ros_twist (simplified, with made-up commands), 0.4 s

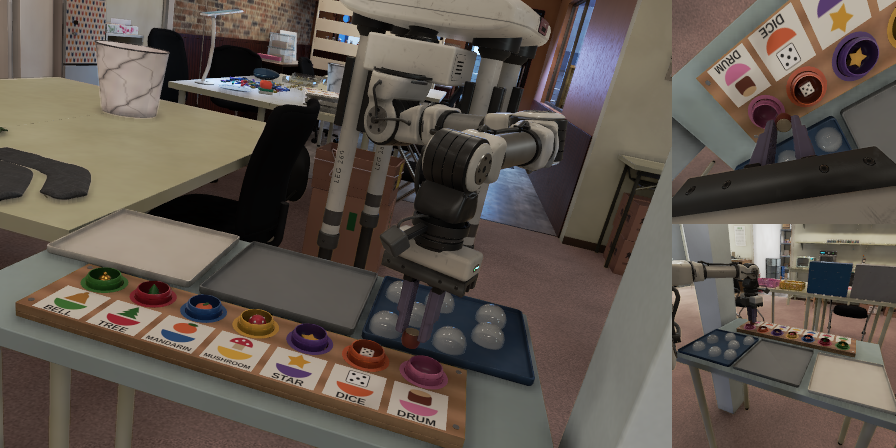R 765 274 76, 0 0 -100, -12 -99 1, 21. Base. Camera 1405 417 411, -87 -38 -32, -45 88 17

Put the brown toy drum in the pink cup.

twist: {linear: {x: 0.014, y: 0.061, z: -0.019}, angular: {x: 0.01, y: 0.00, z: -0.04}}
gripper: {position: 0.020}
cmd_vel: {linear: {x: 0.000, y: 0.000}, angular: {z: 0.000}}
